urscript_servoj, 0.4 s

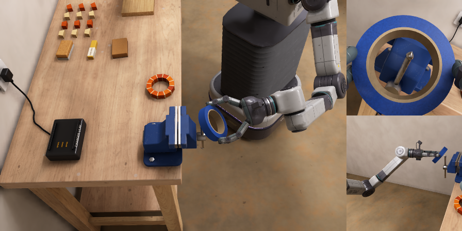R joints 48 67 0 123 -42 54 -119, 460 -164 330, 23 97 -7, 96 -24 -12, 126, tips 0 -75 146, 12 74 147, -12 74 147. L joints 42 37 5 94 -97 49 -110, 761 326 130, 85 -52 -12, -46 -83 32, 102, tips 0 60 146, 12 -59 147, -12 -60 147. Torso joints 120. Camera 1192 671 978, -34 -45 -82, -71 70 -8
servoj([0.8345, 1.1661, 0.0020, 2.1543, -0.7392, 0.9414, -2.0851]) # right
rq_move(0) # right
set_thumb([0.000, -0.075, 0.146]) # right
set_index([0.012, 0.074, 0.147]) # right
set_middle([-0.012, 0.074, 0.147]) # right
servoj([0.7314, 0.6482, 0.0856, 1.6458, -1.7010, 0.8525, -1.9162]) # left
rq_move(48) # left
set_thumb([0.000, 0.060, 0.146]) # left
set_index([0.012, -0.059, 0.147]) # left
set_middle([-0.012, -0.060, 0.147]) # left
set_torso([0.120])

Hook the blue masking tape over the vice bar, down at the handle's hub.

servoj([0.7283, 0.5736, 0.0503, 1.6013, -1.6881, 0.7880, -2.0012]) # left
rq_move(78) # left
set_thumb([0.000, 0.033, 0.146]) # left
set_index([0.012, -0.038, 0.148]) # left
set_middle([-0.012, -0.038, 0.148]) # left
